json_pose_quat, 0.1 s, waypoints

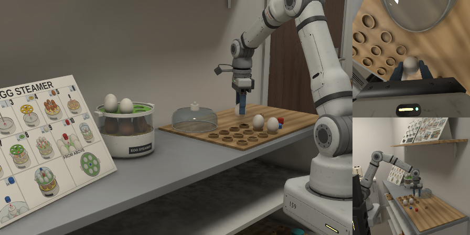R 46 -526 80, 0 0 -100, -32 -95 0, 42. Base. Camera 998 974 477, -41 -88 -24, -91 42 0
{"arm": {"position": [0.046, -0.526, 0.080], "rotation": [0.001, -0.987, 0.162, 0.000], "gripper": 0.042}, "base": [0.000, 0.000, 0.000]}

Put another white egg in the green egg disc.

{"arm": {"position": [0.075, -0.525, 0.093], "rotation": [-0.001, -0.987, 0.161, -0.002], "gripper": 0.037}}
